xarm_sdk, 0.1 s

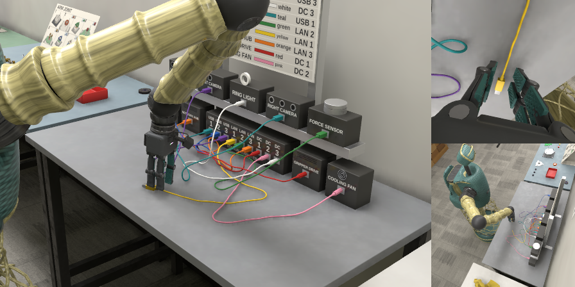R 524 -180 38, -3 8 -100, -96 -29 1, 33. Camera -379 -1265 751, 66 64 -39, 70 -71 1
arm.set_servo_cartesian([524.2, -180.4, 38.4, 179.6, 4.8, -73.0])
arm.set_gripper_position(252)

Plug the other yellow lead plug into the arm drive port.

arm.set_servo_cartesian([523.5, -180.6, 26.7, 179.8, 5.0, -73.0])
arm.set_gripper_position(190)
